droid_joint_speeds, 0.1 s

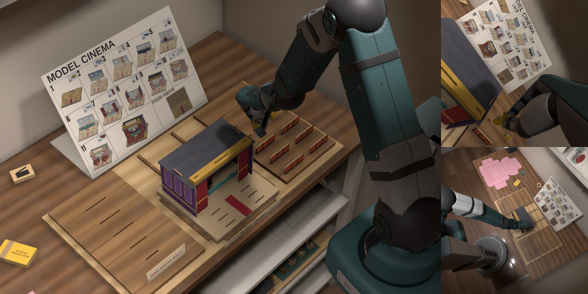R joints 106 36 120 -20 -24, -90 -520 213, -28 -8 -96, 5 -100 7, 0, tips 15 38 124, 17 52 125, 6 45 63. Torso joints 782. Base. Camera 760 322 1380, -45 -51 -73, -75 66 0

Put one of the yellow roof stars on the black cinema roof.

[0.01, 0.00, -0.01, 0.01, 0.00, 1.00, 0.000, 0.000, 0.000, 0.000, 0.000, 0.000, 0.000, 0.000, 0.000, 0.000, 0.176, 0.000, 0.00]
